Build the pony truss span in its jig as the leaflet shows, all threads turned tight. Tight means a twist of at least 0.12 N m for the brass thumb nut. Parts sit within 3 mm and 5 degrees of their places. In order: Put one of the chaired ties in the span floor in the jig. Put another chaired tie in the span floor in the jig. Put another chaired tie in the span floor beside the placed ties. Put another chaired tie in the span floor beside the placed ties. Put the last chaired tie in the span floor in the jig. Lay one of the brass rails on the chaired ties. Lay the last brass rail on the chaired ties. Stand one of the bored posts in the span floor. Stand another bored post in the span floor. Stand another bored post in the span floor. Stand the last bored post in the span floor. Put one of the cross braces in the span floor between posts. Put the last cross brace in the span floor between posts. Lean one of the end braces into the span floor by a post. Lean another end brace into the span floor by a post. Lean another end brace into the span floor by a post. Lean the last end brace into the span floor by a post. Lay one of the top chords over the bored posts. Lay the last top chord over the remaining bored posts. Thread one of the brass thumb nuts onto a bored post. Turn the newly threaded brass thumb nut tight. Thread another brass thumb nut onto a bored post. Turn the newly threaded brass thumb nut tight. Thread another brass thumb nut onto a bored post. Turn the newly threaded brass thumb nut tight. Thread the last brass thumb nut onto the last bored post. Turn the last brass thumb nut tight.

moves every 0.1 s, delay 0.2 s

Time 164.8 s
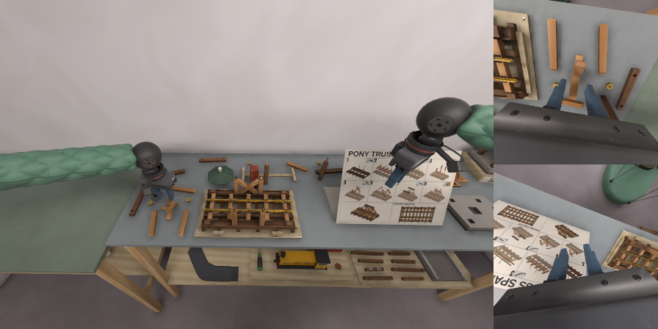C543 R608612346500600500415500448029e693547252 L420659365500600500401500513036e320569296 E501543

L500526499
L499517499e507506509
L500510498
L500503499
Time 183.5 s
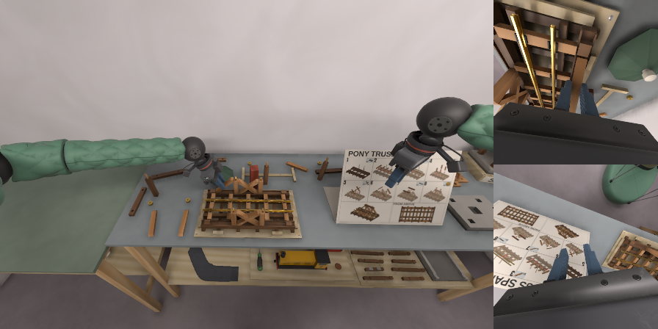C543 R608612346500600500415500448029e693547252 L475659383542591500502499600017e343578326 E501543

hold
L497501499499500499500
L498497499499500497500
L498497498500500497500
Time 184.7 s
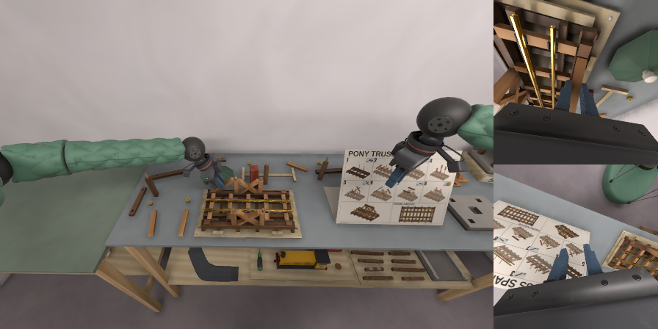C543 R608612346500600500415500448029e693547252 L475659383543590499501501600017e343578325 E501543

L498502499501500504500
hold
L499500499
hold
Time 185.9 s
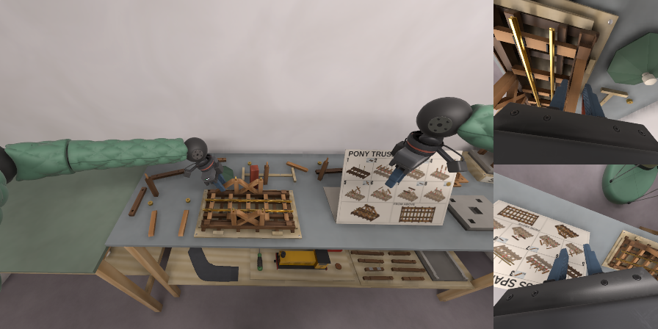C543 R608612345500600500415500448029e693547252 L475661383540592499501500600030e344578326 E501543

L494471496500502501500e499484502
L489462494500506503506
L480464489501511506500
L472472485501514509500
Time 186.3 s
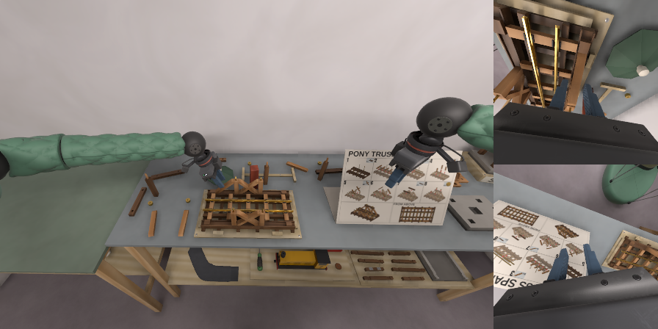C543 R608612345500600500415500448029e693547252 L472651382538593498505500600030e342572325 E501543

L469482483501516510500
L467487483502517510500
L468492484502516509500
L468494485503516509500e492488492
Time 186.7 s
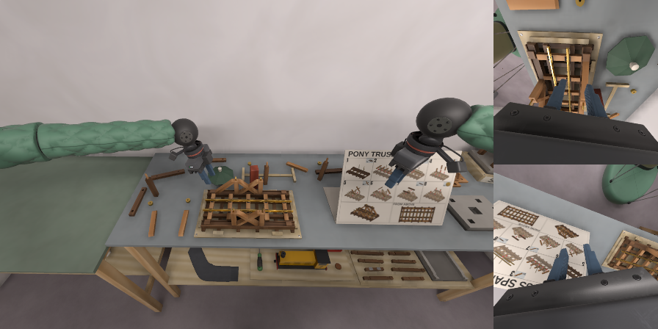C543 R608612345500600500415500448029e693547252 L460642375524597494527500596036e337565321 E501543

L468497484504517509500
L468498485504517509500
L469499485505516509500
L468501485506516509500
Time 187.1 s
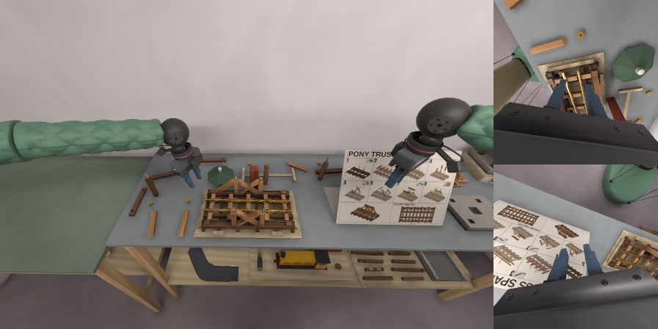C543 R608612346500600500415500448029e693547252 L447640369510599495550500587036e332560315 E501543

L468502485506516508500
L468503486506517508500e486494482
L469505486507516507500
L469506487507516507500
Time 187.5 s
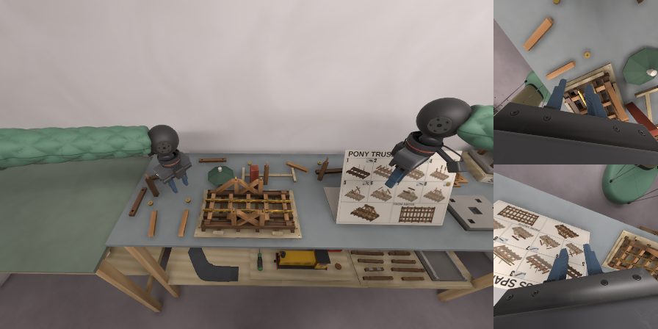C543 R608612346500600500415500448029e693547252 L434641364497600503569500572036e325558306 E501543

L469507486507517506500
L469509487508517506500
L469511486509516505500
L470513486509516505500
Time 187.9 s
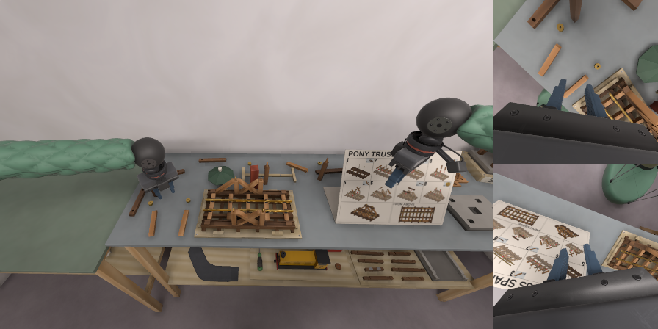C543 R608612346500600500415500448029e693547252 L422645359490598515584500554036e318559294 E501543

L471517487509517504500
L471522488509517504500
L474531488508514503500
L481535491507511502500
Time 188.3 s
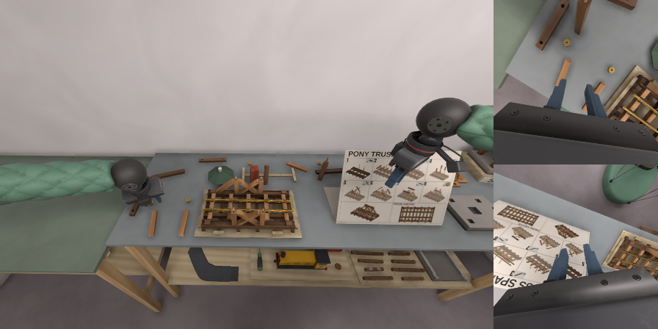C543 R609612346500600500415500448029e693547253 L410653354490595530595500532036e311561277 E501543

L489530494504506501500e499505496
L496520498502502500500
L500510500
L501504499
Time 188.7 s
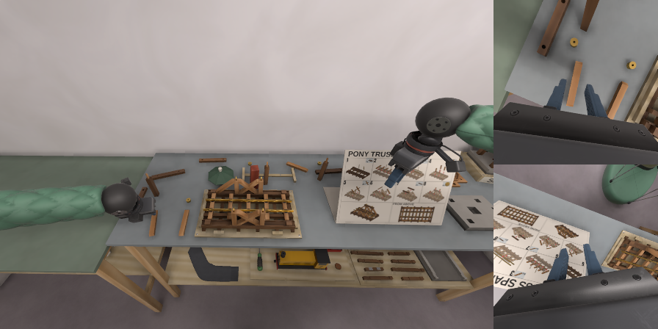C543 R609612346500600500415500448029e693547253 L404665352492592537598500522036e310564272 E501543

hold
hold
hold
hold
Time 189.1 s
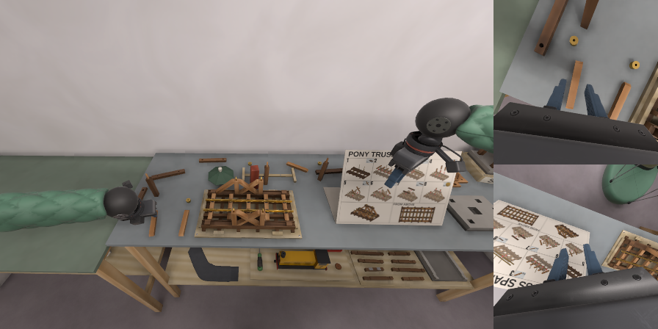C543 R609612346500600500415500448029e693547253 L404666351492592538598500522036e310564272 E501543

L500506499
L500513498
L500521498
L500525498
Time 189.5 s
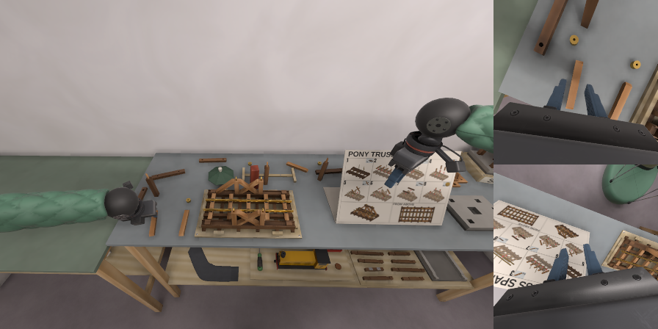C543 R609612346500600500415500448029e693547253 L405669351492592538598500522036e310565273 E501543

L500521498
L500512499
L500504499
hold
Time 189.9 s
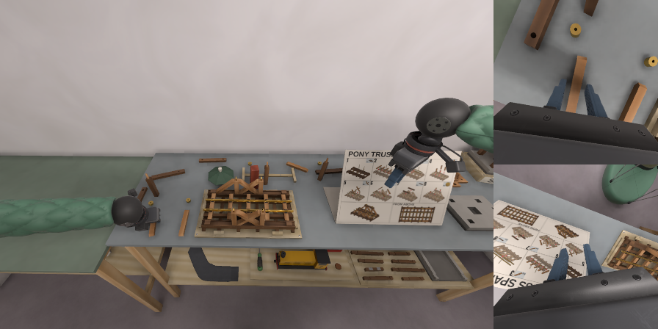C543 R609612346500600500415500448029e693547253 L405678351492592538598500522036e311568276 E501543

hold
L500499499500500500464
hold
hold
hold
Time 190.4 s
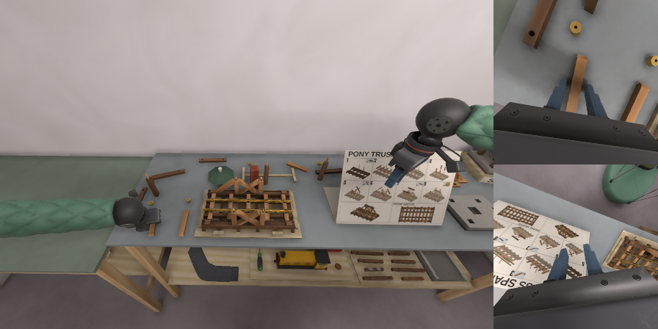C543 R609612346500600500415500448029e693547253 L405678351492592537598500522028e312568277 E501543

hold
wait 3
L499494499
L500486499
L503472498498498499500
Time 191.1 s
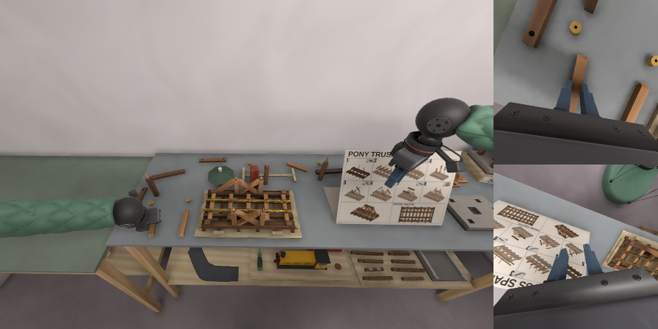C543 R609612346500600500415500448029e693547253 L405678351492592537598500522017e311568276 E501543

L508460497497495499500
L515453497494491498500e505488513
L523455496492487498500e508489525
L527462496491484497500e513490534
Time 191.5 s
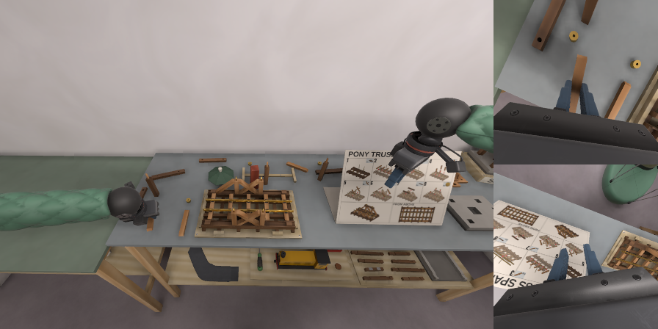C543 R609612346500600500415500448029e693547253 L408663351491594533596499529017e311564276 E501543

L529469496490483496500
L529475496490483495500
L529478495491484494500
L528481495492484494500
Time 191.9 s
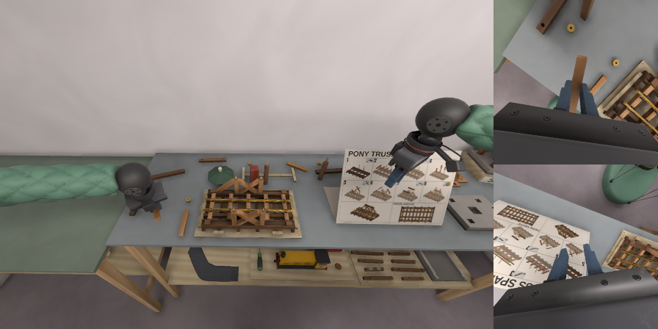C543 R608612346500600499415500448029e693547253 L420649349490598517586500551017e315560288 E501543

L529483495491483494500
L529486496492484493500
L529487496493484492500
L529489496493483492500e512501520
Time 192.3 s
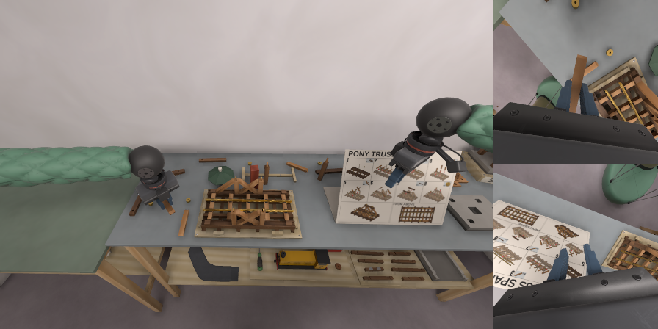C543 R609612346500600500415500448029e693547252 L432642347497600503572500570017e320560298 E501543

L529491496493484492500e511501519
L530492497494484491500e511503517
L530494497495484491500e510505515
L530495497495483490500e509505513
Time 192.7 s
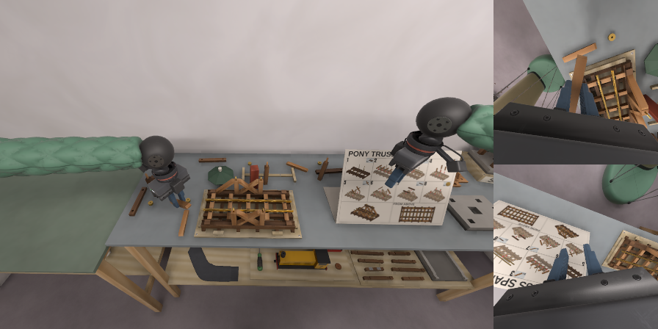C543 R608612346500600500415500448029e693547252 L445639346509599494553500585017e324560304 E501543

L530497497496483490500
L530499498497484490500
L530501498497484490500
L529505498498484489500
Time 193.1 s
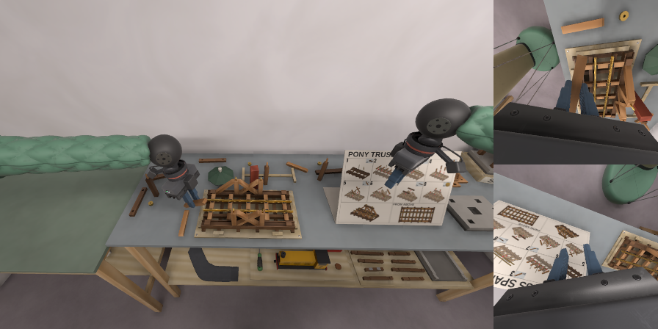C543 R608613346500600500415500448029e693547252 L458638346524597492531500595017e327563309 E501543

L529509499498484489500
L527519499499485490500e507519508
L522528499500487492500e509522508
L513530499500492495500e507519506
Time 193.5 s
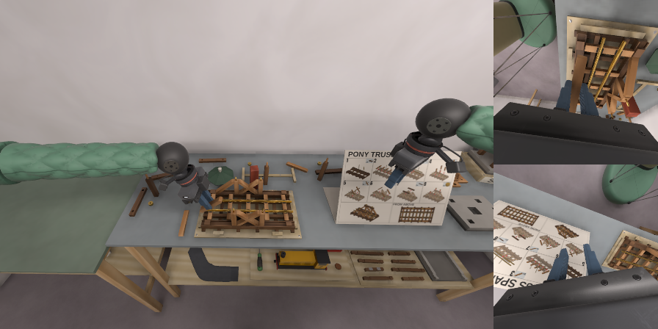C543 R608612346500600500415500448029e693547252 L471643346539592496508500600017e330570312 E501543

L504525499
L499518499
L498512499
L498506498
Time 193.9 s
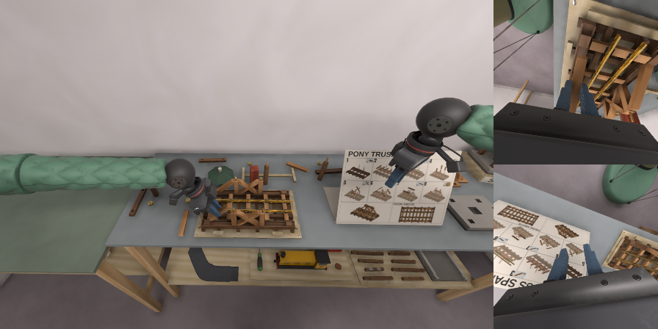C543 R608612346500600500415500448029e693547252 L474654346543590499501500600017e332576313 E501543

L499503498
hold
L499500499
hold
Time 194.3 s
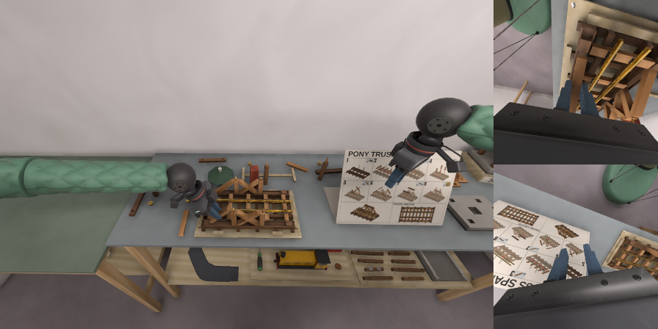C543 R608612346500600500415500448029e693547252 L474656345543590499501500600017e332577313 E501543

hold
L499499499
hold
L499501499
L499503498
L499505497
L499506497
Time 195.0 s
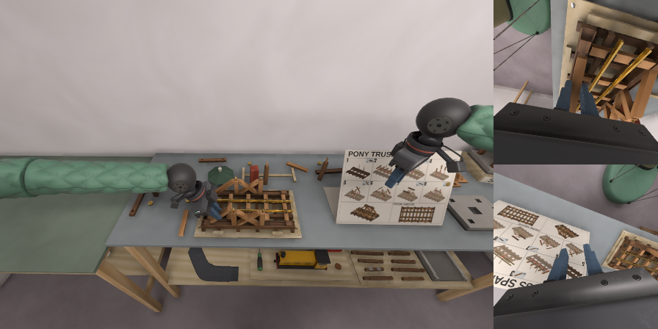C543 R608612346500600500415500448029e693547252 L474657345543590499501500600017e332578313 E501543

L499506499
L499504500
L499501501
L499501502
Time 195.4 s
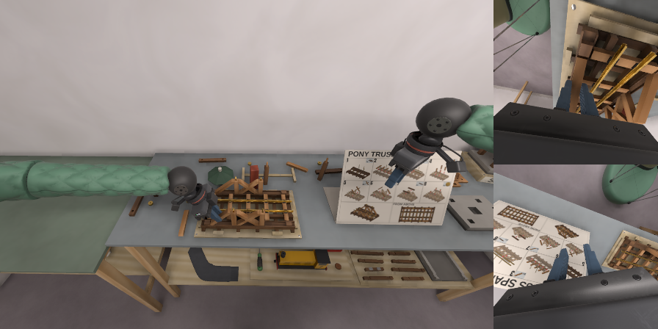C543 R608612346500600500415500448029e693547252 L474659345543590499501501600017e332579313 E501543

L499502502
L499504500501500500500
L499504498501500501500
L499503498501500503500
